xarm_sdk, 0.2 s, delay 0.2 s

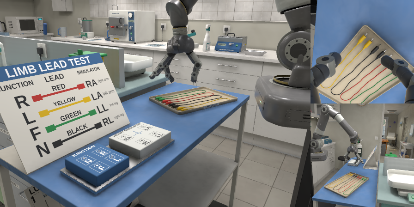R 440 -205 157, -9 1 -100, 99 -10 -9, 71, tips 0 -50 176, 30 124 158, 0 44 177, -30 124 158. Base. Camera 299 857 409, 22 -92 -33, -97 -24 1
arm.set_servo_cartesian([440.0, -205.5, 157.2, -174.7, -0.3, 84.4])
arm.set_gripper_position(398)
arm.move_thumb(0.0, -50.3, 176.2)
arm.move_index(30.3, 123.6, 158.0)
arm.move_middle(0.0, 44.3, 176.7)
arm.move_ring(-30.3, 123.7, 158.0)
base.move(0.0, 0.0, 0.0)

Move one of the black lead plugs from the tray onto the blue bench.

arm.set_servo_cartesian([428.9, -220.5, 122.6, -174.2, -0.1, 71.0])
arm.set_gripper_position(374)
arm.move_thumb(0.0, -47.4, 174.4)
arm.move_index(30.3, 123.3, 158.1)
arm.move_middle(0.0, 45.4, 176.2)
arm.move_ring(-30.3, 123.4, 158.1)
